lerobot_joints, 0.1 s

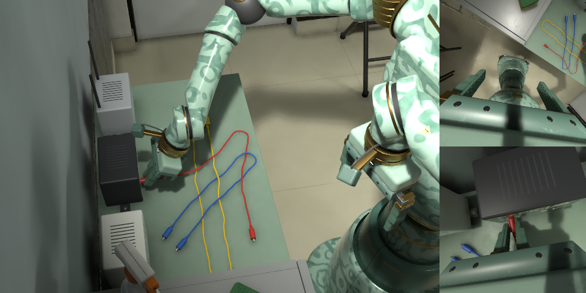R joints 78 47 -105 82 62 -56 92, 587 -346 829, 47 -15 -87, -30 -95 0, 13. L joints 121 27 -92 120 148 -107 125, 341 70 1151, 0 0 -100, 0 -100 0, 110. Torso joints 357. Base. Camera 774 386 1893, -28 -55 -79, -89 46 0
{"right_j1.pos": 77.8, "right_j2.pos": 46.6, "right_j3.pos": -105.2, "right_j4.pos": 81.7, "right_j5.pos": 61.7, "right_j6.pos": -56.4, "right_j7.pos": 91.9, "right_grip.pos": 12, "left_j1.pos": 120.9, "left_j2.pos": 27.3, "left_j3.pos": -91.5, "left_j4.pos": 119.6, "left_j5.pos": 148.0, "left_j6.pos": -106.5, "left_j7.pos": 125.4, "left_grip.pos": 100, "t1.pos": 357.2, "forward.pos": 0.0, "left.pos": 0.0, "turn_left.pos": 0.0}

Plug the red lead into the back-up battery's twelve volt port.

{"right_j1.pos": 77.8, "right_j2.pos": 46.7, "right_j3.pos": -105.2, "right_j4.pos": 81.7, "right_j5.pos": 62.3, "right_j6.pos": -56.5, "right_j7.pos": 91.6, "right_grip.pos": 22, "left_j1.pos": 120.9, "left_j2.pos": 27.3, "left_j3.pos": -91.5, "left_j4.pos": 119.6, "left_j5.pos": 148.0, "left_j6.pos": -106.5, "left_j7.pos": 125.4, "left_grip.pos": 100, "t1.pos": 357.2, "forward.pos": 0.0, "left.pos": 0.0, "turn_left.pos": 0.0}
